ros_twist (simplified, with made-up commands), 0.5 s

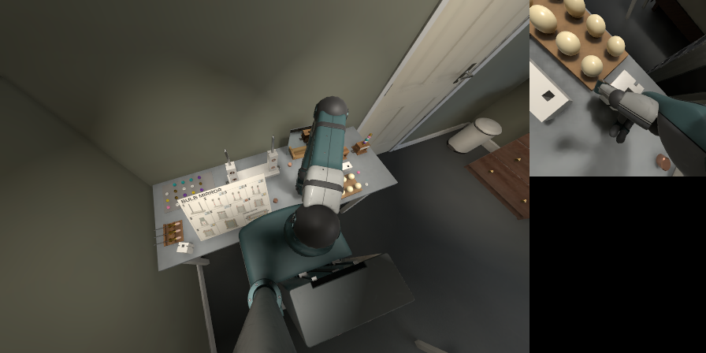R 368 -177 46, 60 4 -80, -80 -5 -60, 0, tips 89 67 76, 20 40 112, 5 40 110. Base. Head -18 62. Camera 1 153 1028, 45 -14 -88, -31 -95 0

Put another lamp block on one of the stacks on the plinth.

twist: {linear: {x: 0.000, y: -0.001, z: 0.006}, angular: {x: 0.00, y: 0.00, z: 0.00}}
gripper: {position: 0.000}
thumb: {thumb_x: -0.028, thumb_y: 0.019, thumb_z: 0.003}
index: {index_x: 0.000, index_y: 0.000, index_z: 0.000}
middle: {middle_x: 0.000, middle_y: 0.000, middle_z: 0.000}
cmd_vel: {linear: {x: 0.000, y: 0.000}, angular: {z: 0.000}}
head: {pan: 0.00, tilt: 0.00}
